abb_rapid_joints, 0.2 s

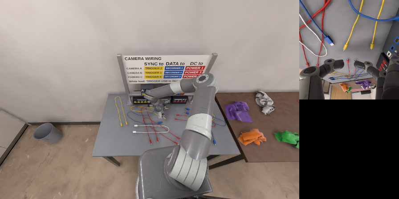R joints 36 77 54 105 -121 94 61, 541 -67 89, -8 -45 -89, 92 -37 10, 26, tips 0 -26 157, 30 122 159, 0 23 160, -30 123 158. Torso joints 926. Base. Camera 15 146 988, 61 -9 -79, -14 -99 0
MoveAbsJ [36.4,77.0,53.5,105.2,-121.2,93.6,61.5], vmax, fine, tool0;
g_MoveTo 25.7;
Set_thumb [0.0,-25.5,157.4];
Set_index [30.3,122.4,159.0];
Set_middle [0.0,23.4,160.0];
Set_ring [-30.3,123.2,158.4];
Set_torso [925.7];
Set_base [0.0,0.0,0.0];

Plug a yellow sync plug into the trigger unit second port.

MoveAbsJ [33.0,80.8,52.3,97.9,-119.1,98.1,66.6], vmax, fine, tool0;
Set_thumb [0.0,-25.8,157.5];
Set_index [30.3,125.9,155.6];
Set_middle [0.0,23.1,160.0];
Set_ring [-30.3,124.8,157.3];
Set_torso [926.7];
Set_base [0.2,0.0,0.0];
